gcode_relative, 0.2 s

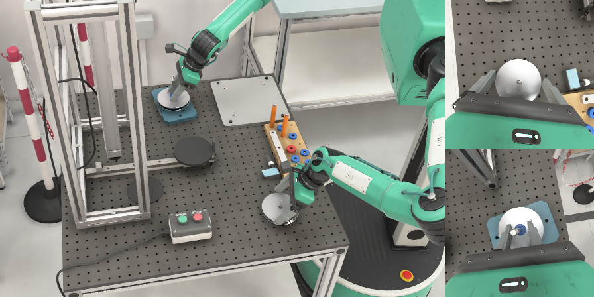R 774 -92 54, 49 11 -86, 21 -98 0, 34. L 450 338 32, 50 -3 -87, -6 -100 0, 104. Base. Camera 651 1314 1231, -2 -70 -71, -100 -1 4

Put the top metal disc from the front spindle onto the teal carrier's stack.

T1 G91 G1 X0.0 Y0.0 Z0.0 A0.0 B0.0 C0.0 S39.8
T2 G91 G1 X0.0 Y0.0 Z0.0 A0.0 B0.0 C0.0 S100.9
